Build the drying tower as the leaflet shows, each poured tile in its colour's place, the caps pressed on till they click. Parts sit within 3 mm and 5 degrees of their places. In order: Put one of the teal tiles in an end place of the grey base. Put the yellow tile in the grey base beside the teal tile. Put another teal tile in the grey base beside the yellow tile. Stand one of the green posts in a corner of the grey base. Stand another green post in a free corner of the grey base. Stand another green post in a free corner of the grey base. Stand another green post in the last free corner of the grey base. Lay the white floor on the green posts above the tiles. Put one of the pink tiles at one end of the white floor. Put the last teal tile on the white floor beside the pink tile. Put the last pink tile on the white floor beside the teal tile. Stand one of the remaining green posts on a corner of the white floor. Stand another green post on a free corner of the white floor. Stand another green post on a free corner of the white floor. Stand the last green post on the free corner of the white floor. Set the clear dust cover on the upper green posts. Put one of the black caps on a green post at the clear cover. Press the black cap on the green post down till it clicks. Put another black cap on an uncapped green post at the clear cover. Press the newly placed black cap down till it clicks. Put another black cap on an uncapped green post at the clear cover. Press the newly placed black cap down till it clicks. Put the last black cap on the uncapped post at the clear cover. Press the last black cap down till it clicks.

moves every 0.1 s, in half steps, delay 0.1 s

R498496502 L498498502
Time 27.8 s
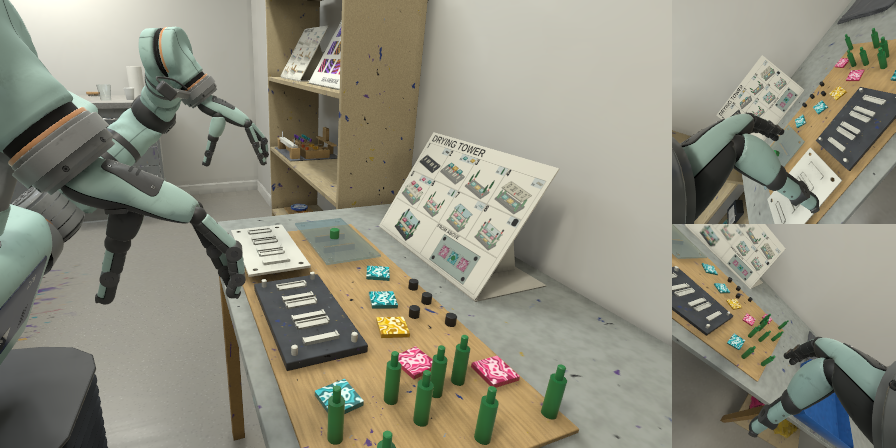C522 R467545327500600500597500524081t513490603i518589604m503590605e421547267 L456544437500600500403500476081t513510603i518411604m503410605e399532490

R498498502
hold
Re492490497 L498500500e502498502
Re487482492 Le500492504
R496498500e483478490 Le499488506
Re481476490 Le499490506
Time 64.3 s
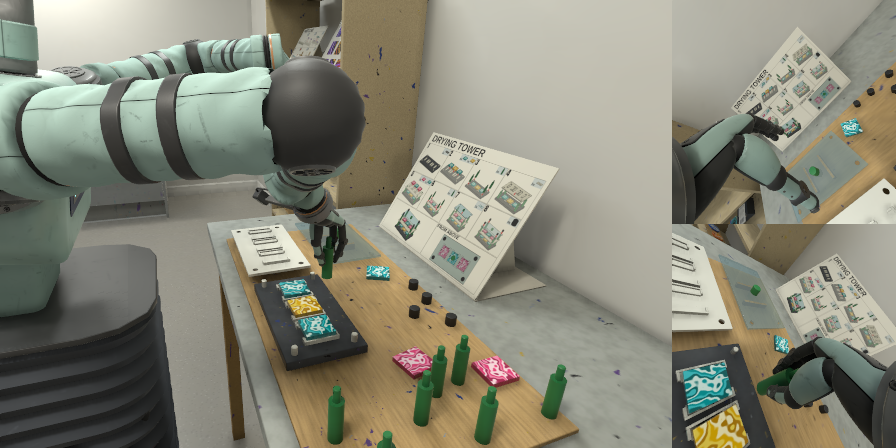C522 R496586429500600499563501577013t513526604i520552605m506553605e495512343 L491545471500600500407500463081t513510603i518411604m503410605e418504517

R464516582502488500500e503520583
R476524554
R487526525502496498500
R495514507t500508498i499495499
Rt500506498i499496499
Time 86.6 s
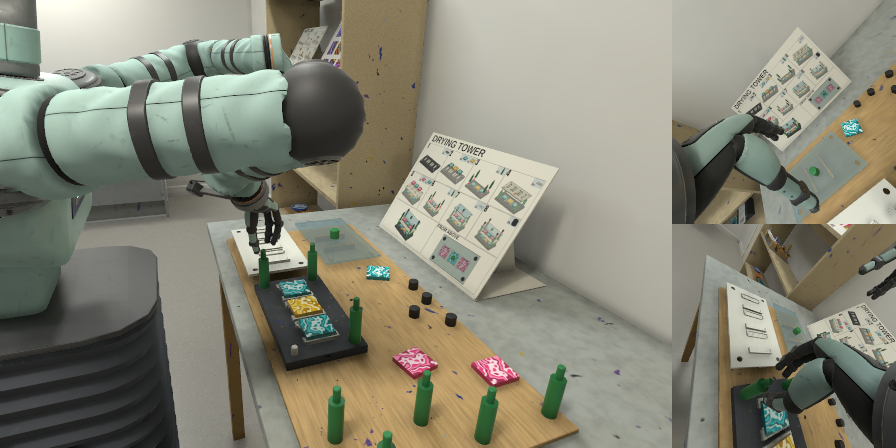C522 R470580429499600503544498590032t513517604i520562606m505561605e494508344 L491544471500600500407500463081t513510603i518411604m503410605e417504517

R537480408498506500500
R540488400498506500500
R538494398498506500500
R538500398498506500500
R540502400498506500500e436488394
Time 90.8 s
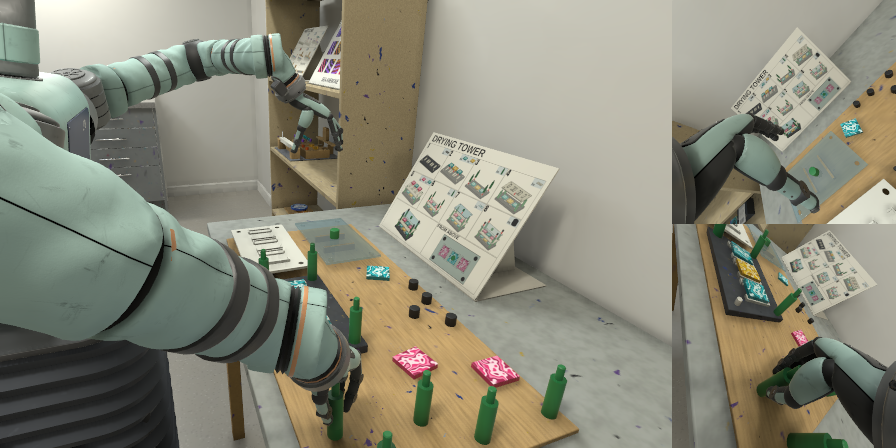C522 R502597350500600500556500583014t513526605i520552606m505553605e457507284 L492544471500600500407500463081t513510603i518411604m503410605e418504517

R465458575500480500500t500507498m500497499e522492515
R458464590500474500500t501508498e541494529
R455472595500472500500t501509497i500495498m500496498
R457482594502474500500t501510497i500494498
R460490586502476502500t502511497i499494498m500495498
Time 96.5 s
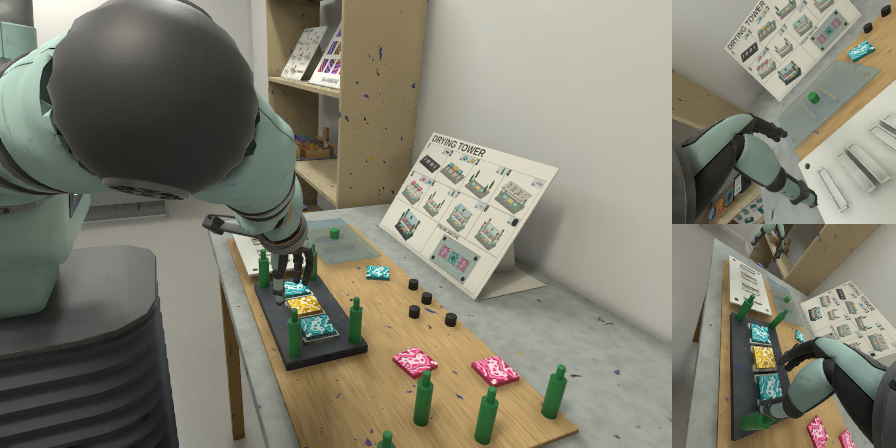C522 R484580396496600502547500588064t513501605i520578606m506578605e481506307 L458586502500600500409500459078t513507604i519418607m506415605e377517532

R481468592500544498500 L453566541500496500500
R479478594500544498500e550492641 L467552528
R479484594498544498500t500499500e537484651 L482536514
R481492594498546498500e518484659 L493518505
R479500594498546498500e500482657
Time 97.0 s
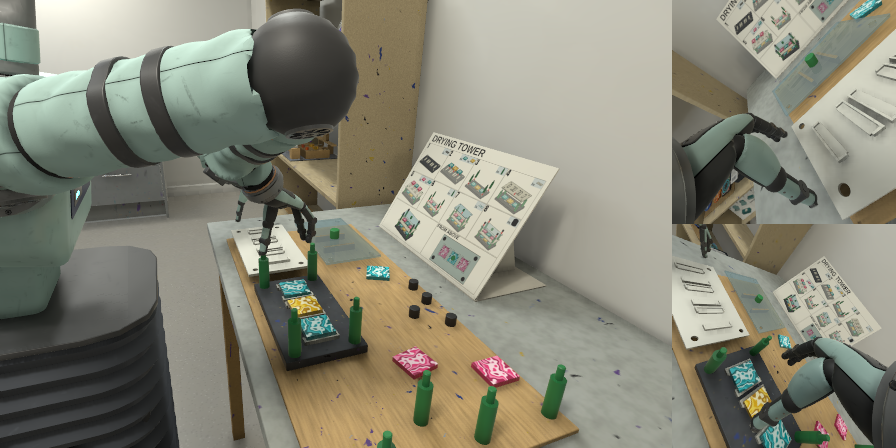C522 R479575425498600501582501557080t512493604i520586605m506586605e493502345 L450599509500600500410500457078t513507604i519418607m506415605e371520532

R479512592498544498500
R480524586500542498500
R484542569500534498500
R488558549500524498500 L498496496
R495570524
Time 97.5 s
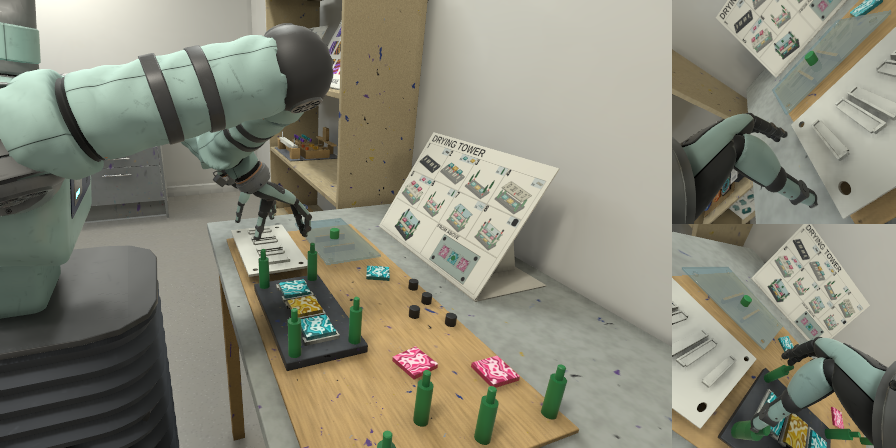C522 R475585444500600499595500530080t512493604i520586605m506586605e486506380 L450599509500600500410500457078t513507604i519418607m506415605e371520532

R500574504502502500500
R500560496
R498538496
R498518496
hold
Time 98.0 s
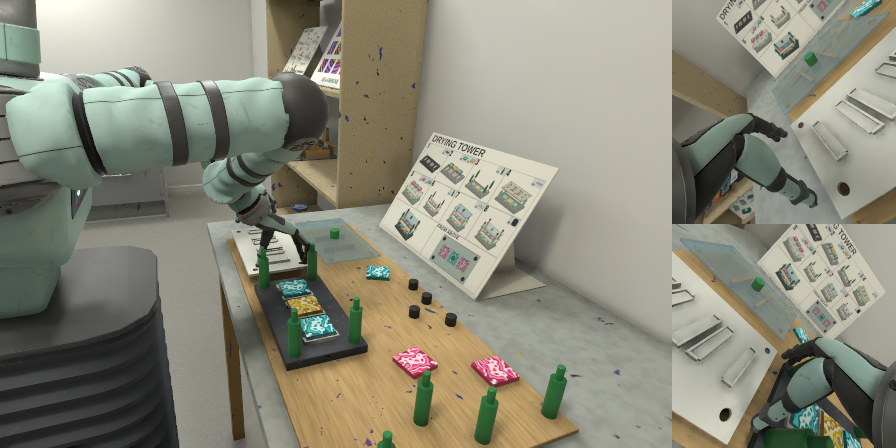C522 R475599445500600500596500529080t512493604i520586605m506586605e486516383 L450599509500600500410500457078t513507604i519418607m506415605e371520532

hold
hold
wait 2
L498494496
R500496496 L498492496
hold
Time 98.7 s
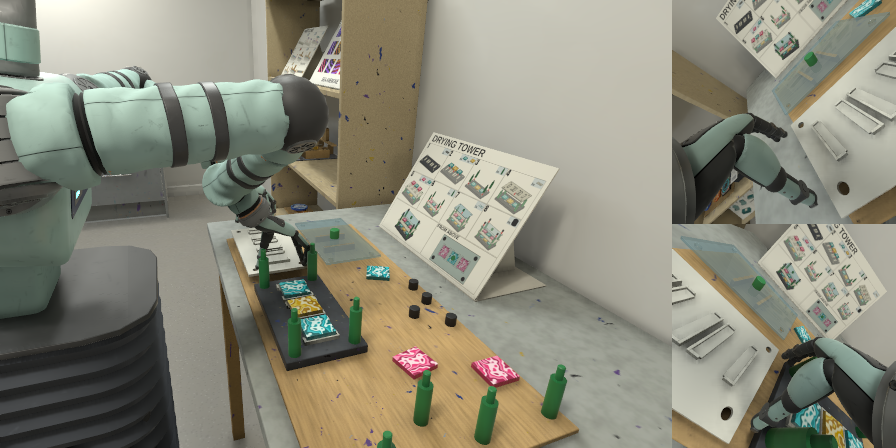C522 R475599445500600500596500529080t512493604i520586605m506586605e486516383 L450598509500600500410500457078t513507604i519418607m506415605e371520532

hold
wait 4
R498508498 L498512498502500502500
R496520498 L498524496
R498524498500502498500 L498526496
R500520498 L500520498
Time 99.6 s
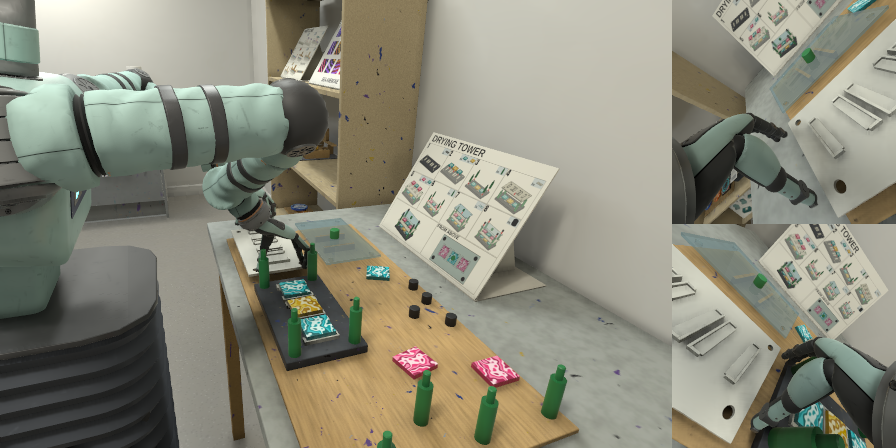C522 R475603445500600500596500529080t512493604i520586605m506586605e486519384 L450603509499600500410500457078t513507604i519418607m506415605e373523532

R498510500 L500512496
R496504500 L501502494
R496500502 L501498492
R495498506 L501496490
R495496506 L501496488
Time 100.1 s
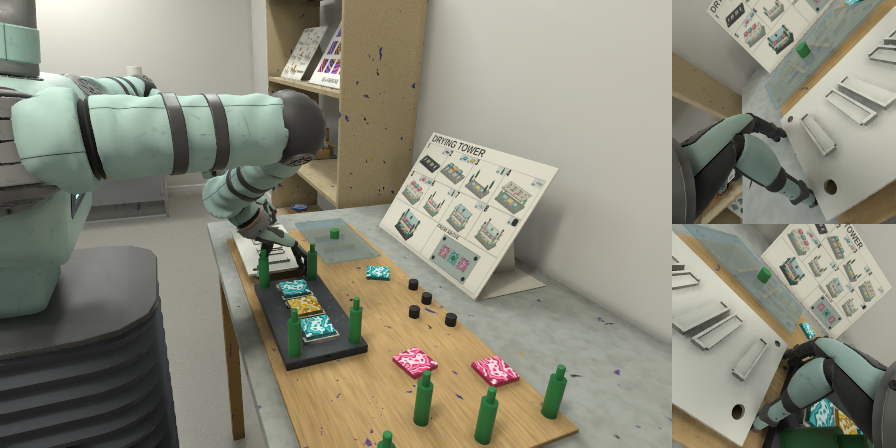C522 R475605445500600500596500528080t512493604i520586605m506586605e485521385 L451605508499600501410500457078t512507604i519418607m506415605e374525532

R495496506 L503496488i501495498
Rt503500500 Li502495498
L501496492t504501500i503494498
Rt505499500 Lt505501500i504494497
Rt506499500i503499500 Lt506501500i504494497
Ri504499500 Li505494497
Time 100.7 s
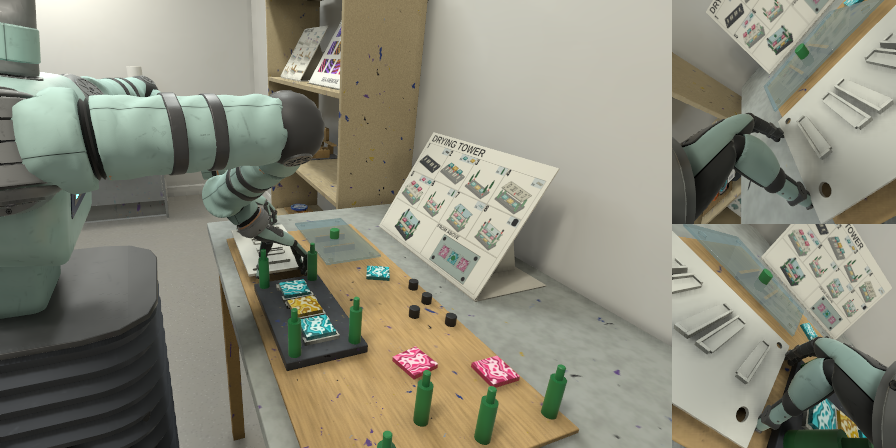C522 R474605446500600500596500528080t509494604i518586605m506586605e485521386 L451605507499600501410500457078t509506604i518417606m506415605e374525532

R496496504t507499500 L501496490t507502500i505494496
R495496506t507499500 Li505494496
Rt508499500i505500500 Lt508503500i505493496
Rt509499500 Lt509503499i506493497
Ri506500500
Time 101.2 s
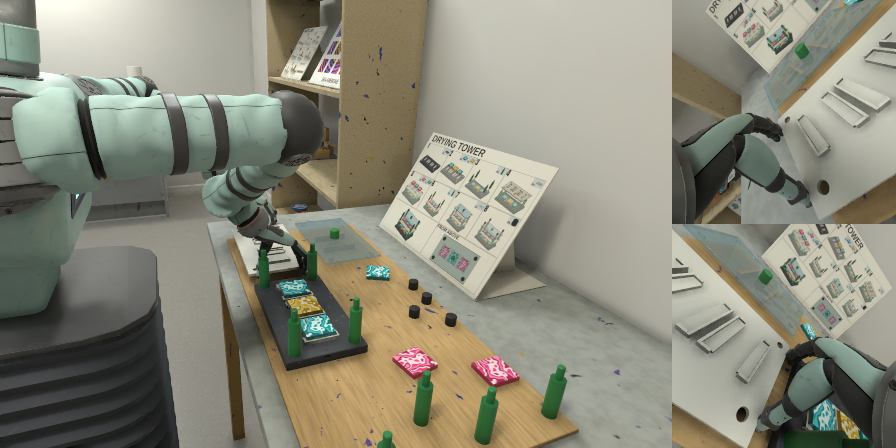C522 R474605446501600500596500528079t510494604i518586605m506586605e485521386 L451605507499600501410499457078t509505605i519414603m506415605e375525532

Rt510498500i506499500 Lt510504498i506495499
R496494504i507499500 L501494488t511505498
R496484504t510498499 L501484488i506496500
R496468504t510498499 L503468488t512504499i506497500
R494450503t510498499 L501450488t511502500
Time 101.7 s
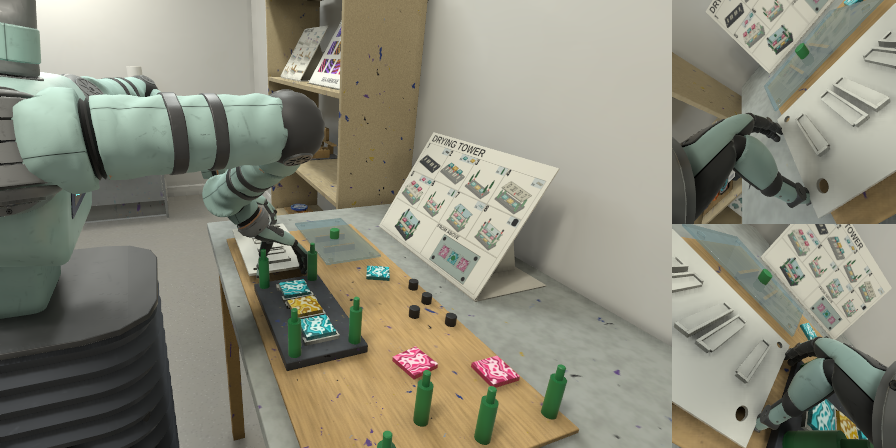C522 R475603446501600500596500528079t511494604i519585605m506586605e485519386 L451603507499600501410499457078t510504604i519412604m506415605e374523532

R494434503t510499499i507499501 L501436488t511501500i507498500
R496424500t511499500 L504424480t512499500
R501418490t511501500 L507418473t512500500i506499500
R507422473t513503500 L515422455t511501500
R515434457 L523434438t510501500i506501500
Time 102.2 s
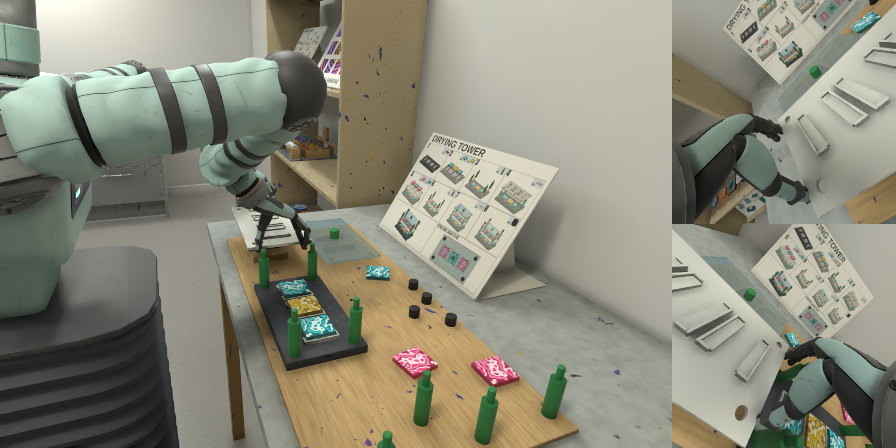C522 R475585444501600500596499528079t512494604i520586605m506586605e487505379 L452585505499600501410500456076t510502604i520411605m506415605e372515531

R520448444 L529450427e562500501
R523460436t512501500 L532462417i507501500
R526472431t511500500 L530472413t509501499i507501500
R526478429t510500500i507497500 L530480411t509501500i507502501
R526486429t510501500 L533486409
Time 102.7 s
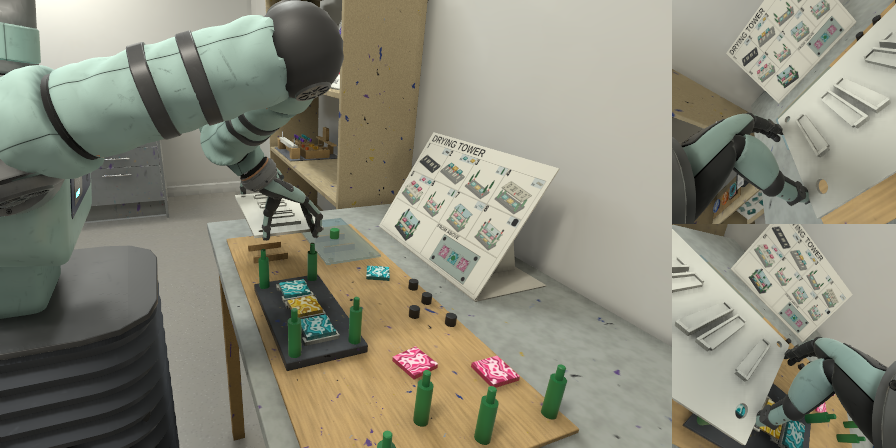C522 R483575426501600500596499528078t513496604i520587605m506586605e491498357 L459576487499600501410500456076t510502604i520413605m506415605e391517530

R526492429t509501500 L533492409t508501500
R527496427i507497500 L533496409i507503501
R527500427t509501500 L531498409
R524504428 L531504409t508500500
R524506428t508501500 L530508411
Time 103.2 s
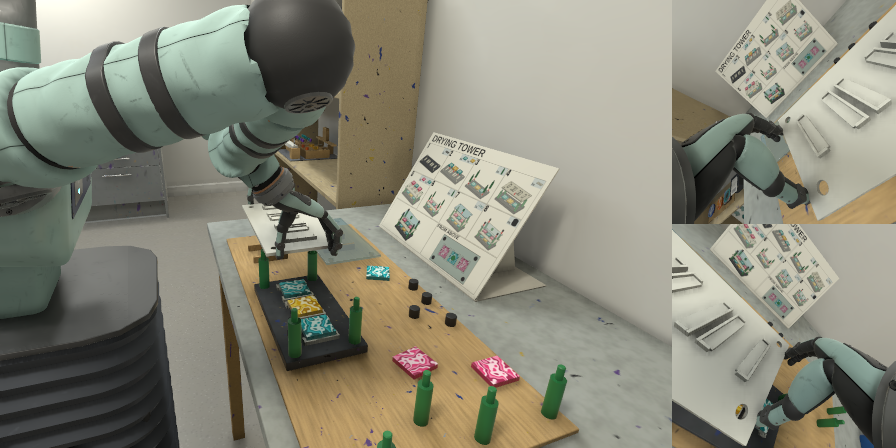C522 R492575404500600500596500528077t512496604i520586605m506586605e490500331 L468575465499600501410500456076t509503603i519413605m506415605e418521520

R526510431i507497501 L530510413t508500500i508503500
R524514434 L530512415
R521516442t508500500 L525516424i508503500
R515516453t508500500 L519518436i508503500
R507516473t507500500 L513518455
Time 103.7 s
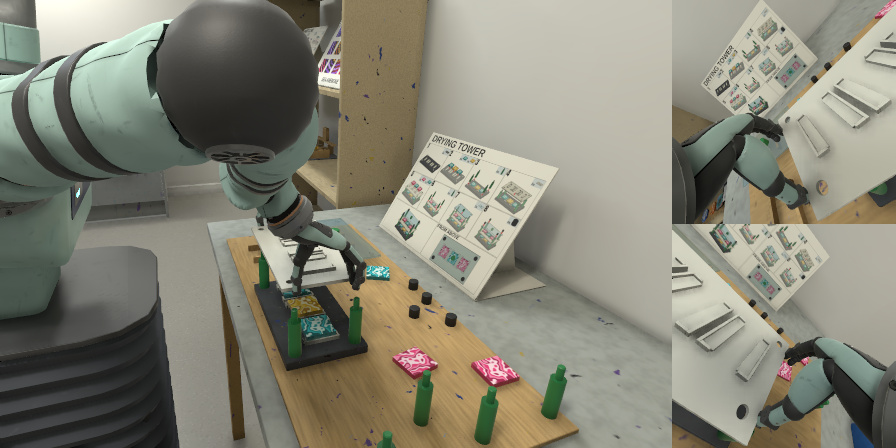C522 R500580385500600500596500527077t511496604i520586605m506586605e483504310 L476580446499600501410500456075t509502603i519414605m506415605e435524505

R501514490i507497501 L507514473
R496506504 L502506486
Ri507496501 Li508502501
L499496492
Rt507501500i507496501
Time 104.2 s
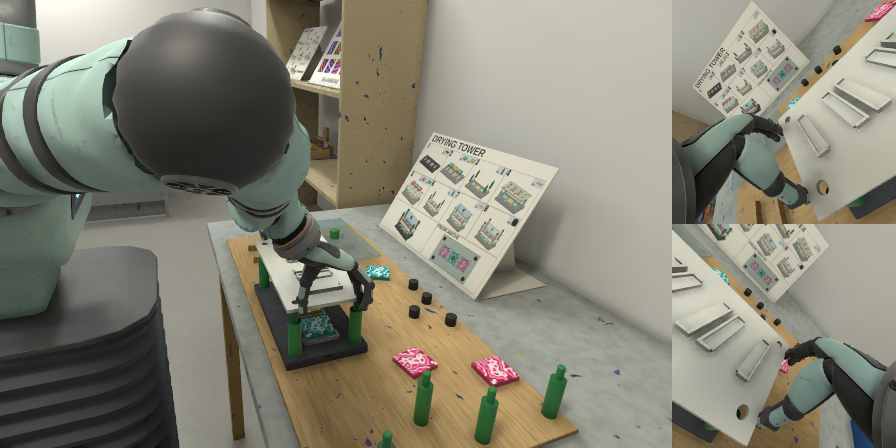C522 R501584381500600500596500527077t511496604i520586605m506586605e482506308 L478584442499600501410500456075t509502603i520414605m506415605e437526502

Lt508500501i509503501
hold
Rt506500500
Lt508500500
hold
hold
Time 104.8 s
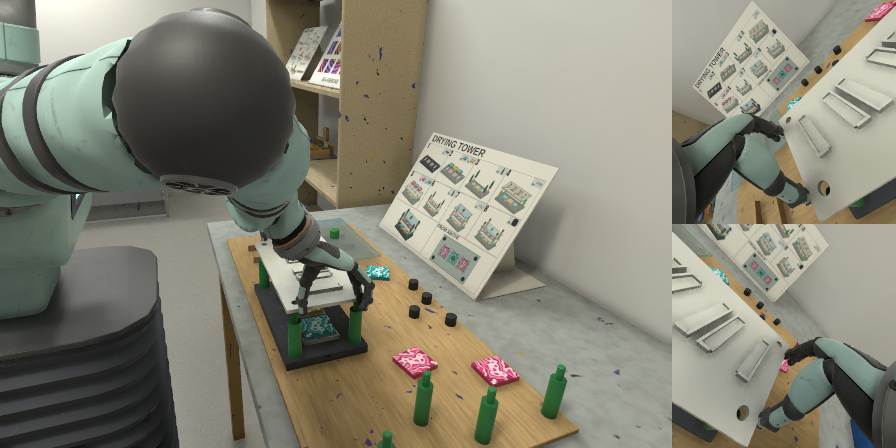C522 R501584381500600500596500527077t510496603i520586605m506586605e482506308 L478584442499600501410500456076t510503603i520415606m506415605e437526502

Li508502500
Lt507500500
hold
Ri508496501 Li508501499
Lt507499501i508500499
Li508500498
hold
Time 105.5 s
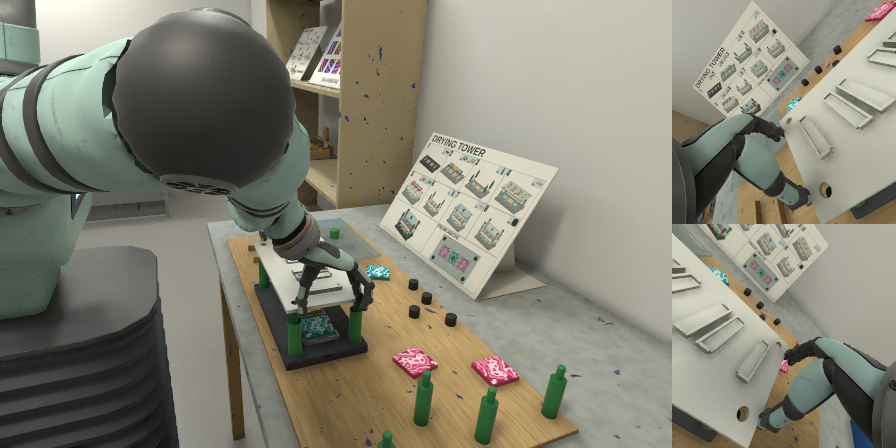C522 R501584381500600500596500527077t510496603i520585606m506586605e482506308 L478584442499600501410500456076t510504603i520416606m506415605e437526502

Lt507499500i508498497
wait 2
Li508499500
Lt507500501
Li508499501
hold
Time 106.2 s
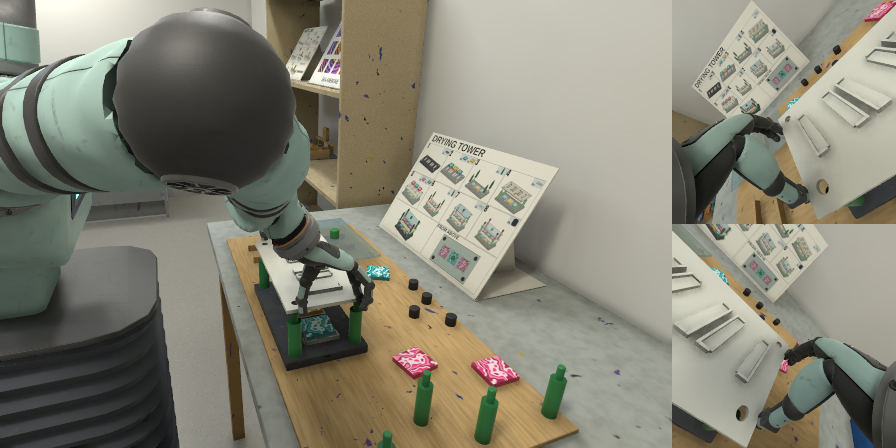C522 R501584381501600500596499526077t511496603i520586605m506586605e482506308 L477584442499600501410499456075t510502604i520413604m506415605e437526502

Lt507501500
Li508501500
Ri509496500
Li508501500
hold
hold
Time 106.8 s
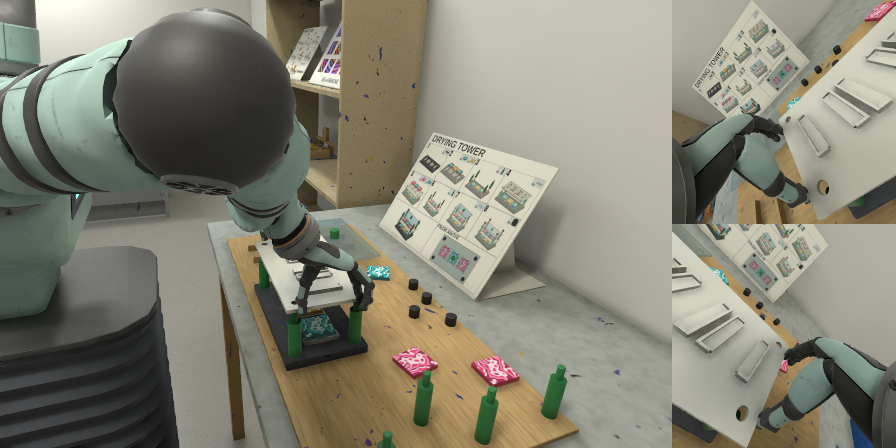C522 R501584381501600500596500526077t511496603i520585605m506586605e482506308 L477584442499600501410499456075t510502603i520414605m506415605e437526502

hold
hold
Li508501500
hold
Ri509497501 Li508502501
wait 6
R493496509 L497496490
R493500511502494500500 L495500489498502498500i507502500
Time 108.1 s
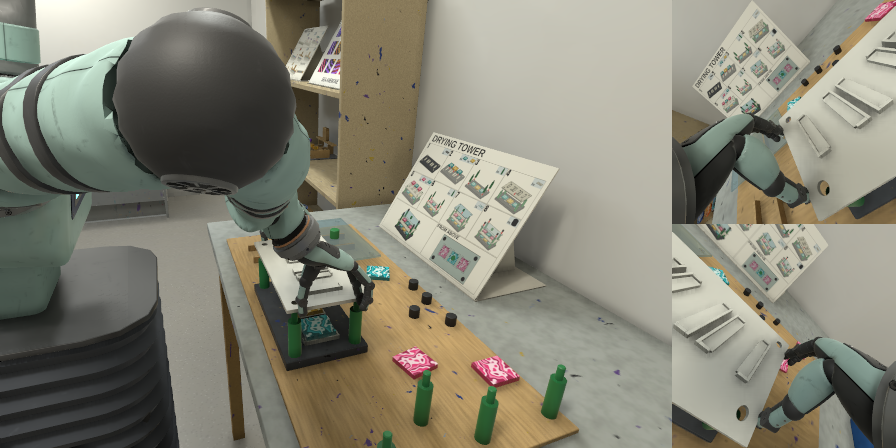C522 R501584381500600500596500526077t511497603i520586605m506586605e482506308 L477584442499600501410500456075t510502603i520414605m506415605e437526502

R491502511 L493502491
R491504511 L495504491500502498500
R493506509 L499506492
R493506509 L499506492
R493506511 L499506492
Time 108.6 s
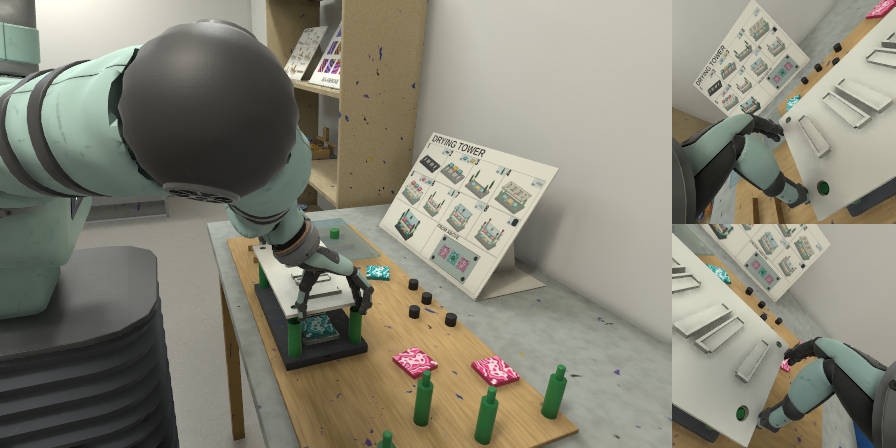C522 R501586381500600500596500527077t511497603i520586605m506586605e483508308 L477586442500600501411500455075t510502603i520415605m506415605e437528502

R491506511 L499506492
R491506509 L499506492
R493506509 L499506492i508501500
R493506509 L501506492
R493504509e507500511 L501504492
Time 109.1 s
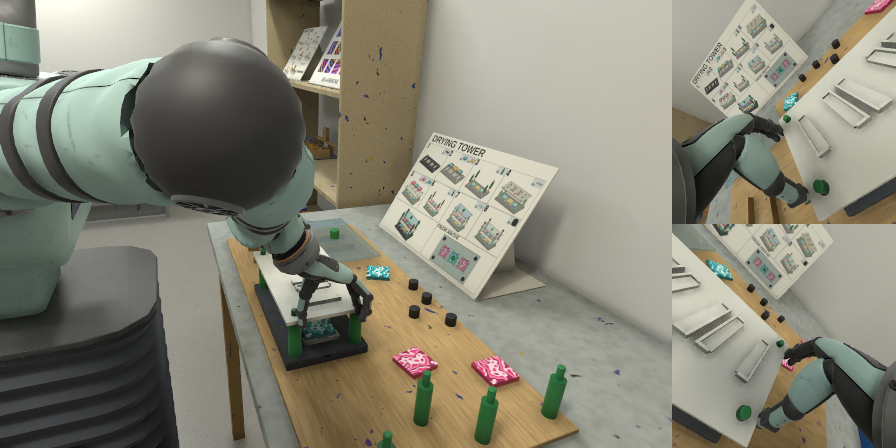C522 R501589381501600500596499527077t511497603i520586605m506586605e484510309 L477589442500600501411500455075t510502603i520415605m506415605e437530502

R493500509 L499500492
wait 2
R493496511
Ri508496501
R493496505 L498496496
R496496498 L496496504
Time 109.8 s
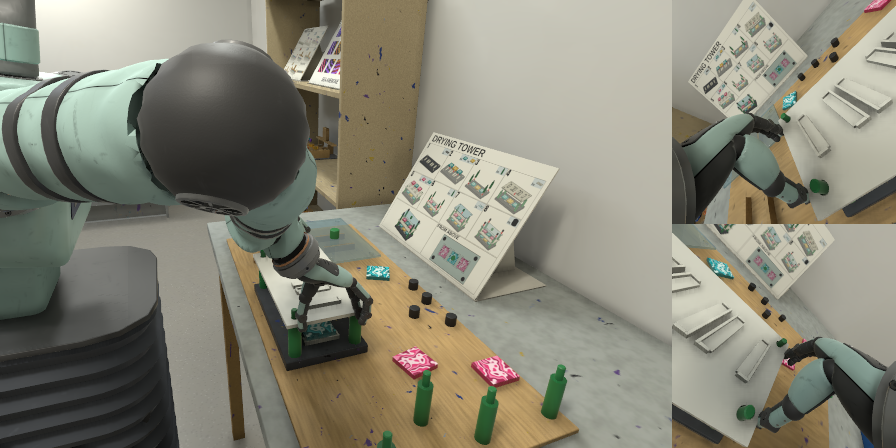C522 R501590381500600500596499527077t511497603i521586605m506586605e484510309 L476590442500600501411500455075t510502603i520414605m506415605e437531502

R501494492i507496500 L493494509
R501492490500496500500i505496500 L493492511
R499492494t500499501 L493492507
R498494498t497497501i501501499 L496494504t499502501i500500501
Ri500504498 Lt497503501i498500500
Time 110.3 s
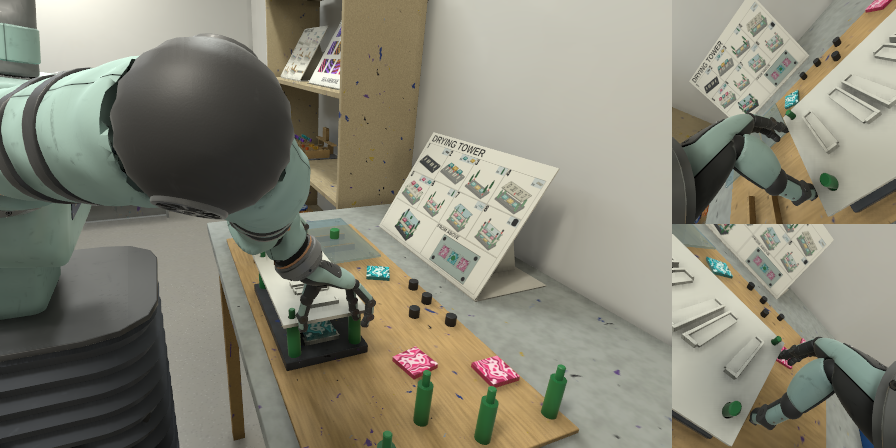C522 R502589379500600501596500529074t516496604i527579607m506586605e482509306 L475589444500600501410501456075t516503604i527416605m506415605e435530504

Rt497498500i499506497 Lt497503500i495499500
Ri495507498 Lt498502500i494499500
Ri494505499
hold
R496496502 L496498504
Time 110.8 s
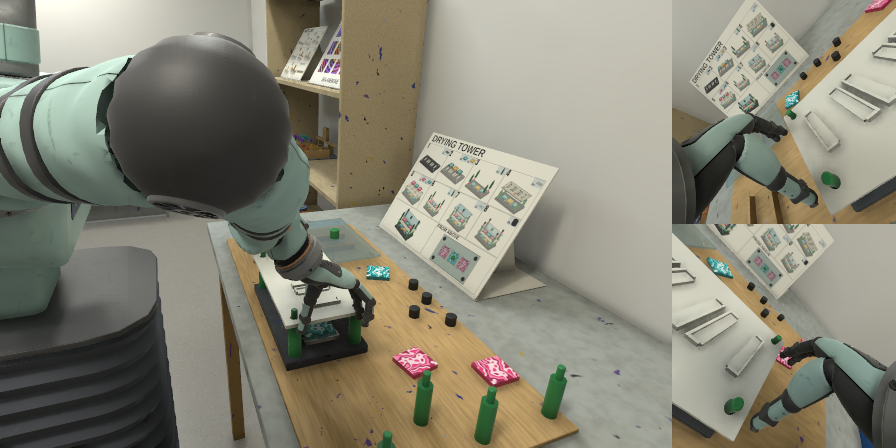C522 R502589379500600501596500529080t513493604i522586605m506586605e482509306 L475589444500600501410501456080t513507604i521415606m506415605e435530504

R496496504
hold
hold
hold
R500484500 L500484504500502500500
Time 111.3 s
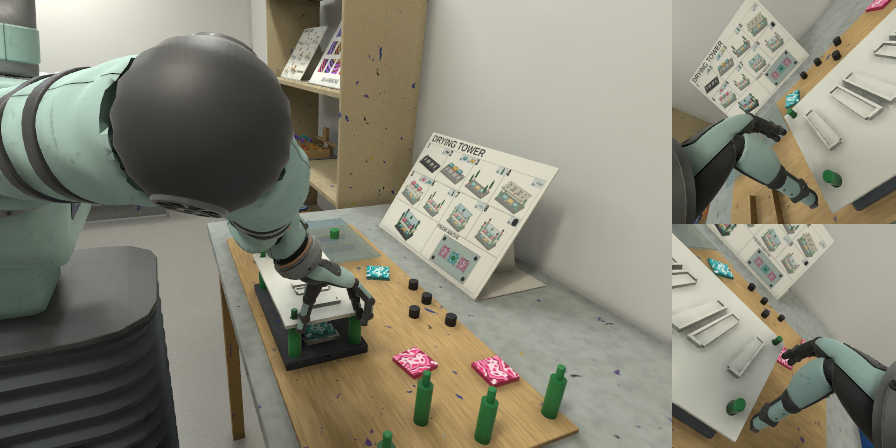C522 R501589379500600500596500529080t513493604i520586605m506586605e482509306 L475589445500600501410500456080t513507604i520414606m506415605e435530505

R506472501500498500500t500503500i500499500m500497500 L503472510500504500500t500497500i499501500m500503500
R528476503500492500500t500509500i500493500m500492500 L514468532500510500500t500491500i499506500m500508500
R552488506500486500500t500505500i500490500m500490500 L528472556500518500500t500488500i500510500m500512500
R572500508500482500500t500504500i500495500m500495500 L538478573500524500500t500489500i500510499m500512500
R583512510500480498500t500504500i500497500m500496500e512502515 L545482582500528500500t500489500i500509499m500512500
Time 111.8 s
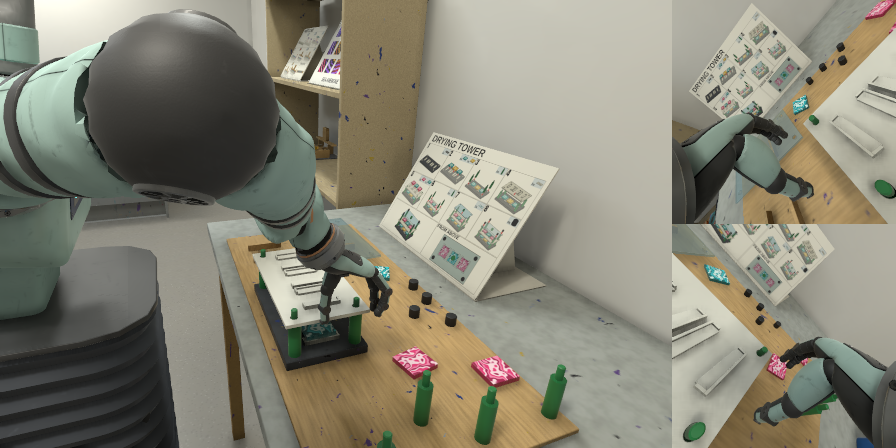C522 R513586380500600500592500538065t513499605i520577606m506577605e481507305 L482583456500600501405500468058t513496605i520424606m505426605e425527514

R583524510500478498500i500501500m500499500 L545486586500528500500t499490500i500510500m500510500
R580534507500478500500t500512500i499496500m500494499 L545488586500528498500t500495500i500505500m500505500
R566546504500482498500t500501500i500498500m500499500 L545490584500530498500t500496500i500505500m500503500
R550550504500488498500t500509500i500496500m500495500 L545490582500530500500t500499500i500501500
R528544501500494498500t500496500i500500499m500502501 L541490579500526500500t500490499i500505500m500506499
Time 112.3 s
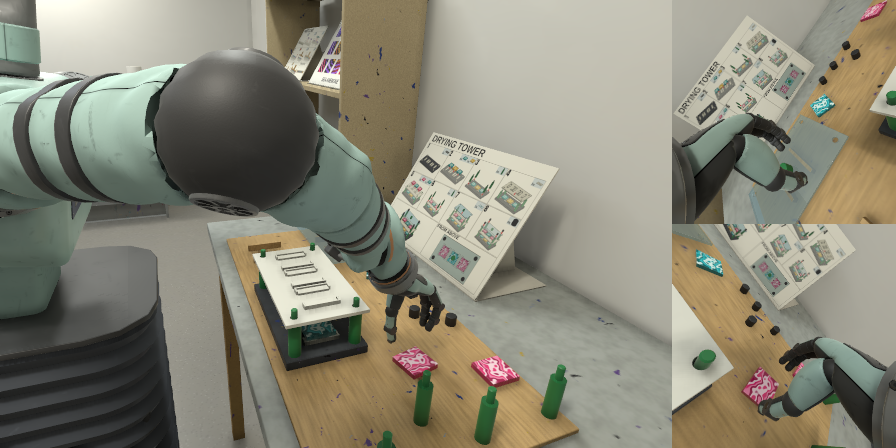C522 R534598382500600500584500555052t513508605i520574606m506572605e486512313 L496580482499600500400499498040t513487605i520434605m505435605e412527523

R508532501m500502500 L538492571500524498500t500500499i500501500m500501500
R498514500500500500500 L528492552500518498500t501490498i500506499m500505499
Ri500501500 L516494532500512498500t500503500i500501500m500498500
L506496517
L500498504i500498501
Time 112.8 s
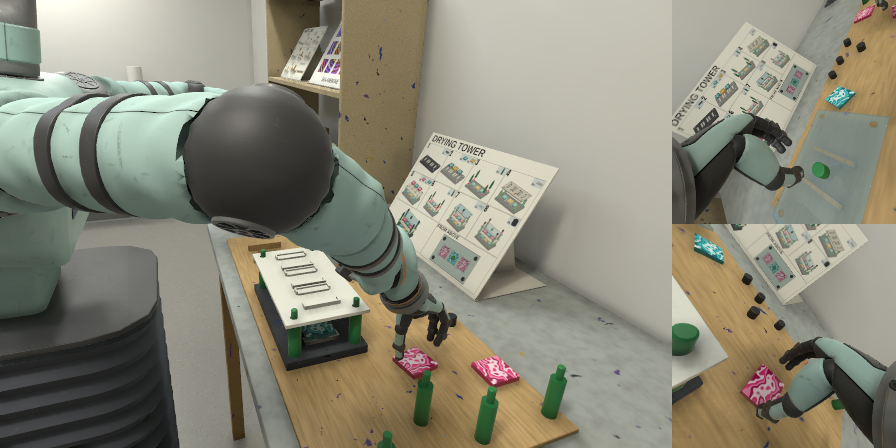C522 R534601382500600500584500555059t513504605i520575605m506575605e487515314 L502579492500600500400500510035t513484604i520437605m505437605e411527524

Li500499500
hold
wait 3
L496498498
hold
hold
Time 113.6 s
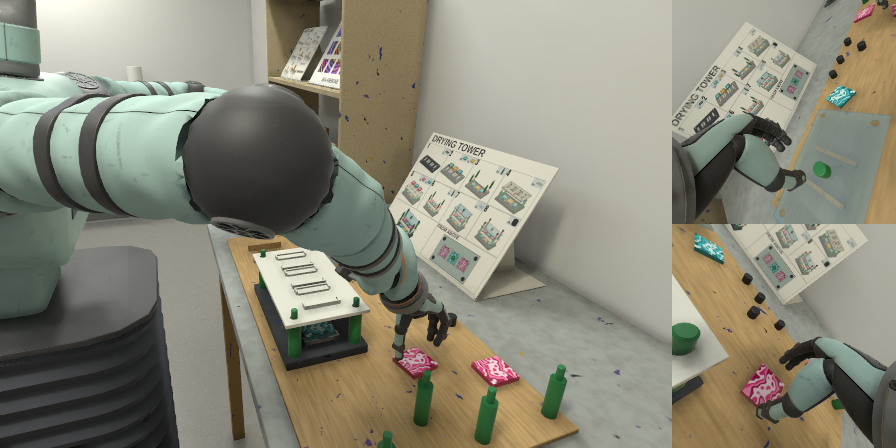C522 R534601382500600500584500555059t513504605i520575605m506575605e487515314 L502579492500600500400500510037t513485604i520436605m505436605e411527524

L498496500
hold
R498508500
R498528500
R498532500t500504500i500494500m500495500
R498518500
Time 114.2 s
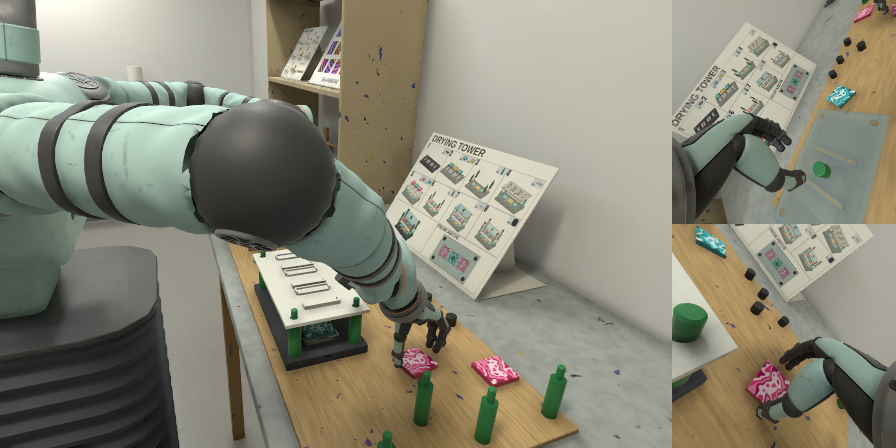C522 R534606382500600500584500555058t513504605i520574605m506574605e488519315 L502579492500600500400500509037t513485604i520436605m505436605e411527524

R498506500i500494500m500495500
Rt500503500i500495500m500495500 L498496500500502500500
Rt500504500i500495500m500495500
Ri500499500 L498498498
R498496500t500499500i500501500m500495500
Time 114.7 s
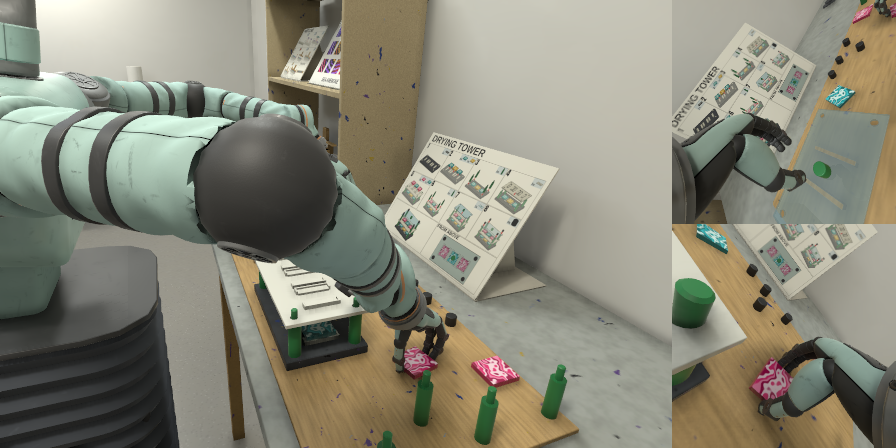C522 R534607382500600500584500555048t513508605i520567605m506569605e488520315 L502579492500600500401500510037t513485604i520436605m505436605e411527524

Rm500495500
Rt500503500i500498500m500499500
Rt500512499i500494500m500497499
Rt501520497i499491499m499494498
R496488500t501520497i499491499m499492498
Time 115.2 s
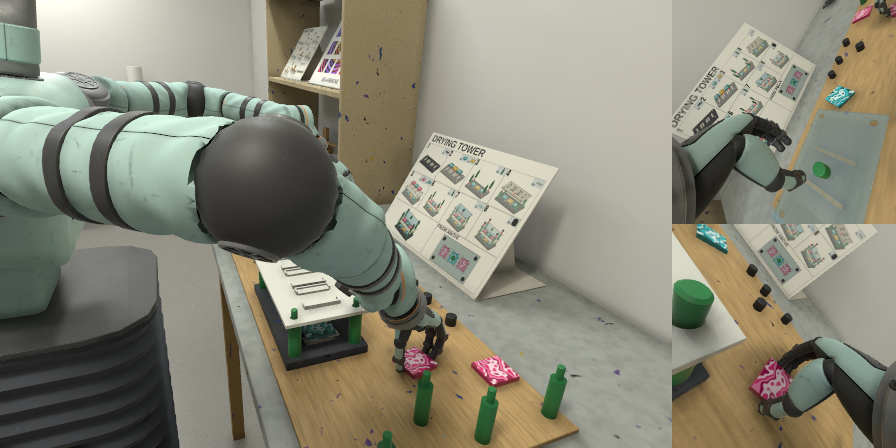C522 R534607382500600500584500555046t513509605i520567605m506567605e488520315 L502579492500600500401500510037t513485604i520436605m505436605e411527524

R496470502t501520497i499489499m499489498
R493446505i499488498
R485422510m500489498e494450501
R471412523500502500500t501520497
R458416535498506500500
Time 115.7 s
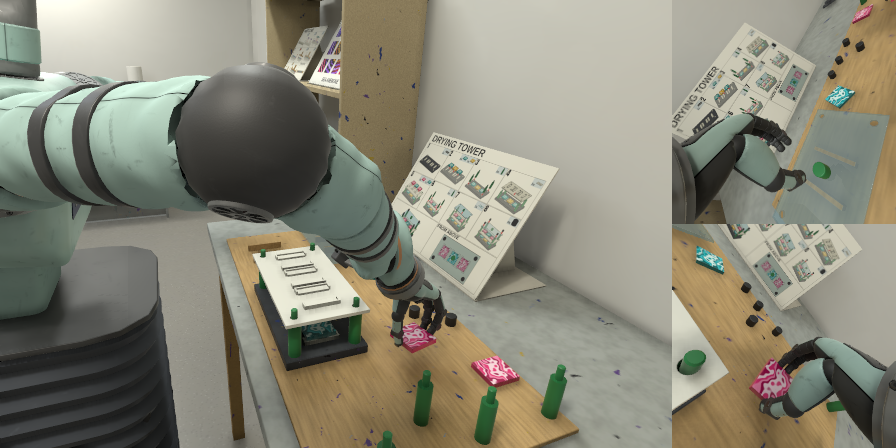C522 R530590386500600500584500554045t513509604i520566605m505566605e486509313 L502579492500600500401500510037t513485604i520436605m505436605e411527524

R444426548500506500500
R435440557500508500500
R428454562500508500500
R424468566500508500500e517476558
R424478568500508500500e520478575
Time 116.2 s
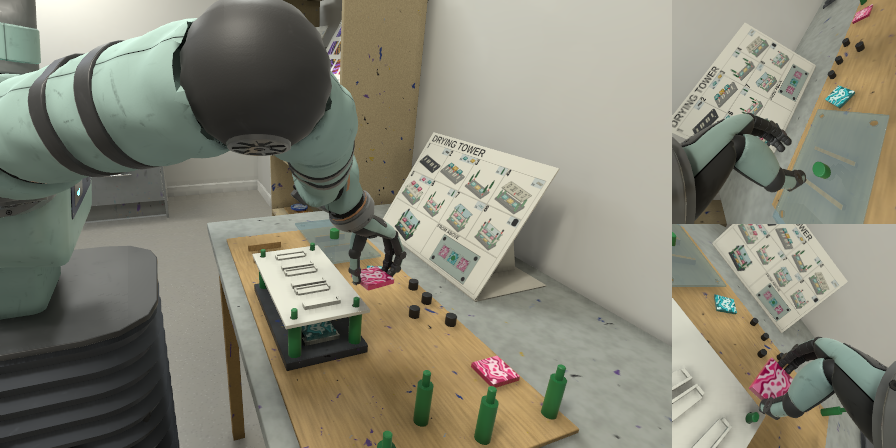C522 R511577403501600500588499547045t513509604i520566605m505566605e488501322 L502579492500600500401500510037t513485604i520436605m505436605e411527524

R422488568500510502500
R420498567500510502500
R420502569500508500500
R424510566500508500500
R429518560500508500500
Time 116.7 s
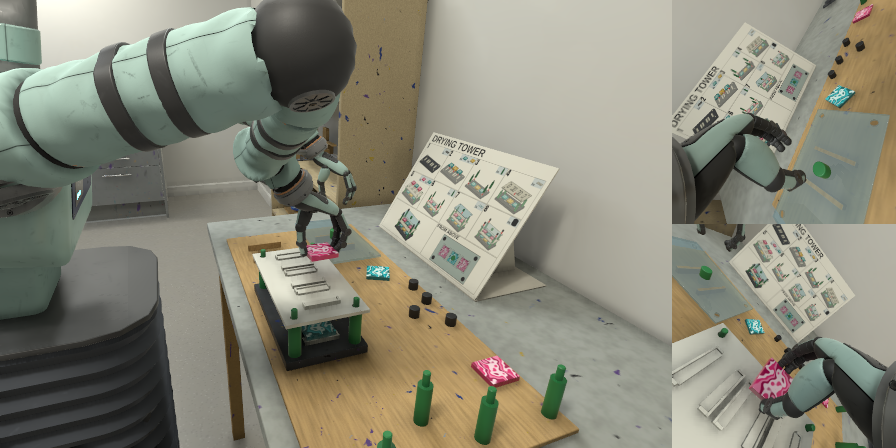C522 R492578420501600499592500540045t513509604i520566605m505566605e492499348 L502579492500600500401500510037t513485604i520436605m505436605e411527524

R442524548500506500500
R465524528502504500500
R483516510
R494506501
hold
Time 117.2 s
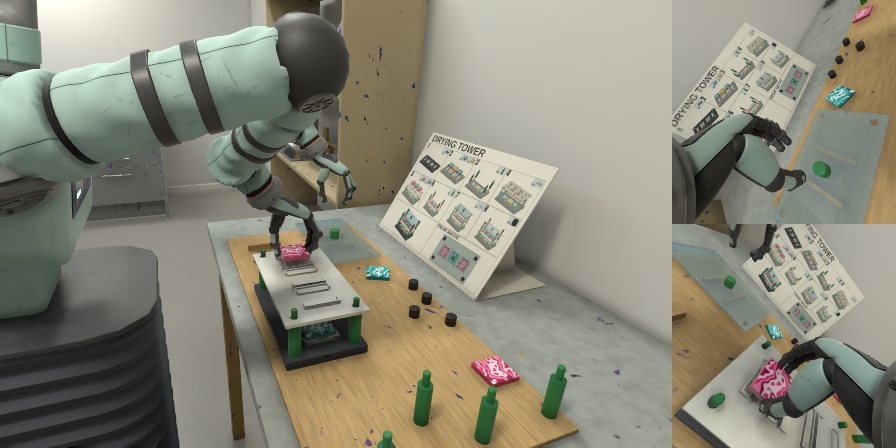C522 R483583428501600500593500537045t513509604i520566605m505566605e491502362 L502579492500600500401500510037t513485604i520436605m505436605e411527524

hold
hold
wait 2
R501498494 L498496498
hold
hold
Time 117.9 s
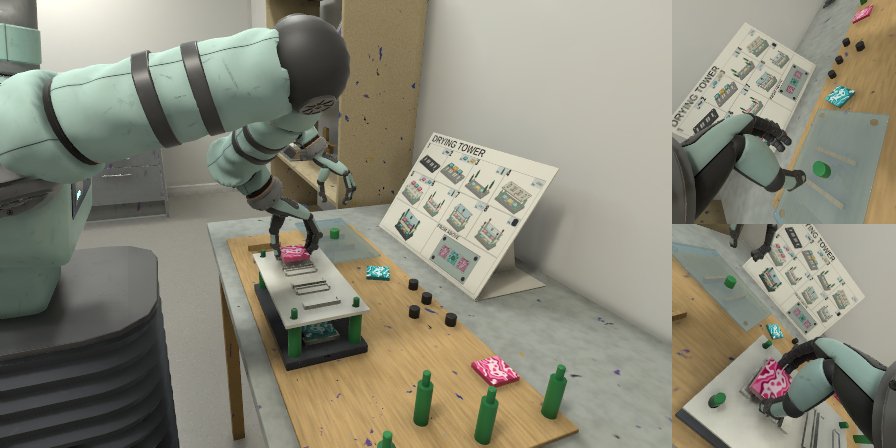C522 R483584427500600500593500537045t513509604i520566605m505566605e491502361 L502579492500600500401500510037t513485604i520436605m505436605e411527524

hold
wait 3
R500502498500502498500
R500506500503502494500
R498508500
R498506498
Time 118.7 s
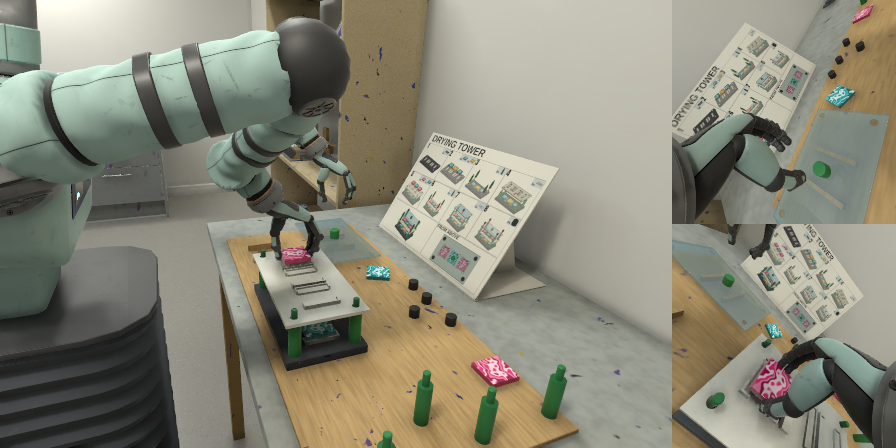C522 R483585427503600501593497536045t513509604i520566605m505566605e491503363 L502579492500600500401500510037t513485604i520436605m505436605e411527524

hold
R498498498
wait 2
Rt500510499i500495499m500495499
R498496498t500501500i500499500m500499500
Rt500499500i500501500m500501500
Rt500499500i500502500m500502500
R498494498t500499500i500503500m500503500
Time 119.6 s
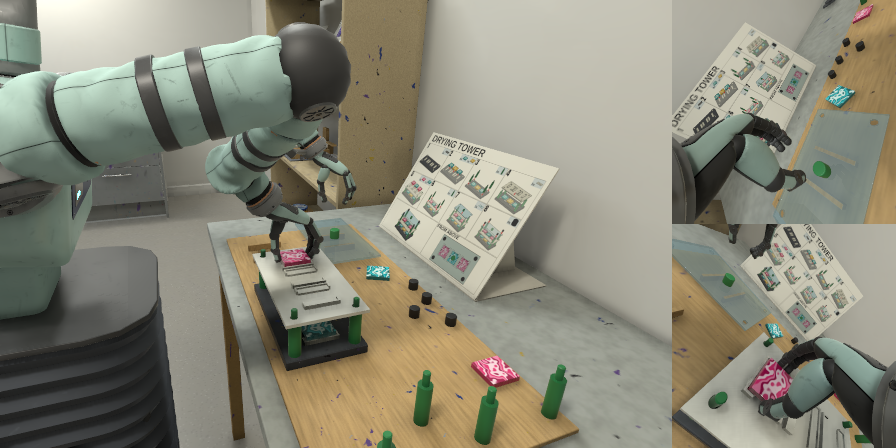C522 R484586427503600501593497536048t512507604i520567605m505567606e491503363 L502579492500600500401500510037t513485604i520436605m505436605e411527524

R498490498t500498500i500503500m500503500
R500476498500502500500t500495500i500507500m500507500
R506462503t500497500
R524460515500508500500i500504500m500504500
R545466527500516500500
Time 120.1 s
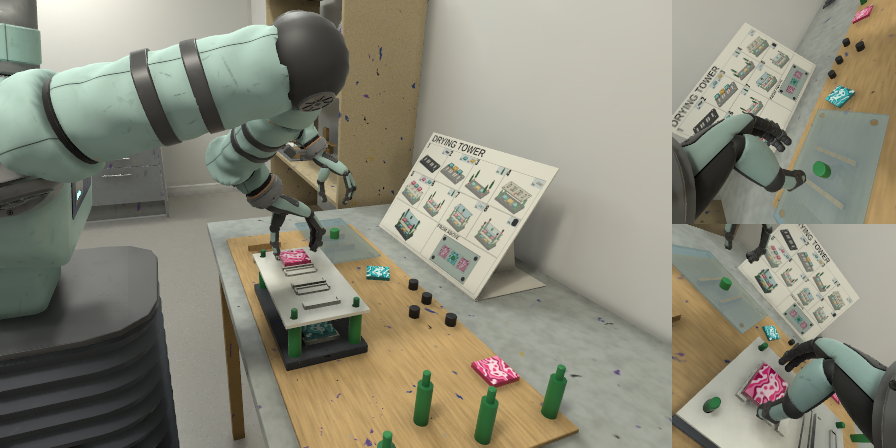C522 R486579429503600501594497533059t512503604i520575605m505575606e490499362 L502579492500600500401500510037t513485604i520436605m505436605e411527524

R566488540500522502500e495506528
R581512550500524502500e497526542
R585530552500526500500
R583542550500526500500
R581548548502524500500
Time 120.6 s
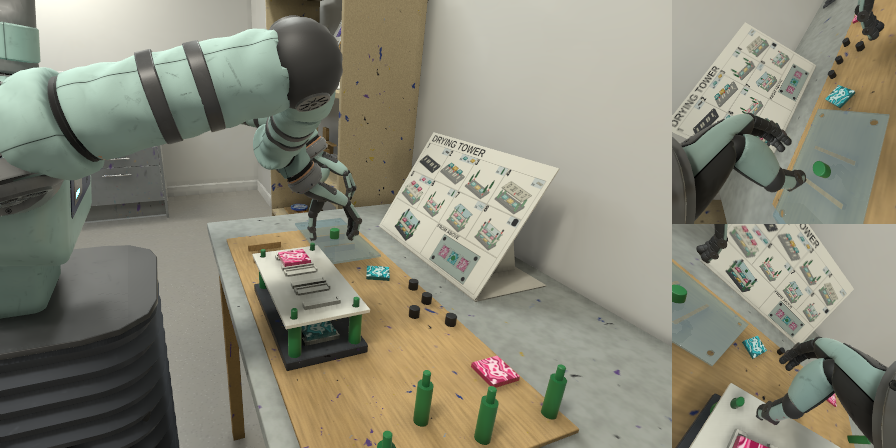C522 R505582441501600499599499513059t512503604i520575605m505575606e489506373 L502580492500600500401500510037t513485604i520436605m505436605e411527524

R577552547502522498500
R572556542502522498500
R562558537502520498500
R542550523500512498500
R519536510500506498500
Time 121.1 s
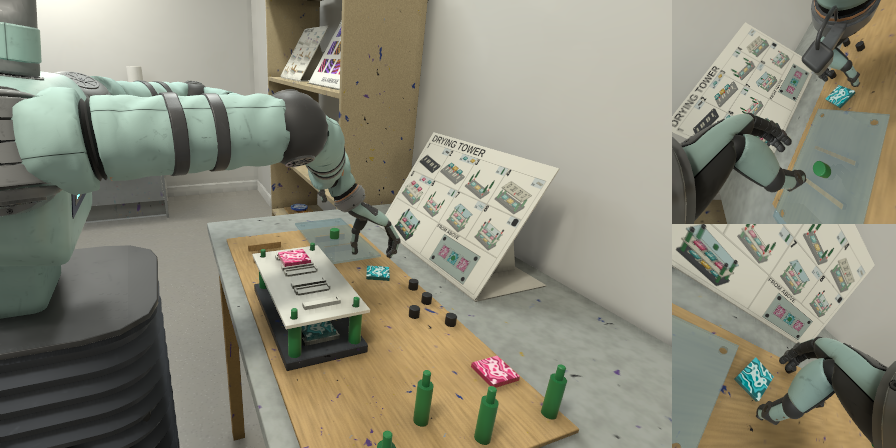C522 R525598454499600499600501492059t512503604i520575605m505575606e483526388 L502579492500600500401500510037t513485604i520436605m505436605e411527524

R506518503
hold
hold
hold
R498518496502500498500
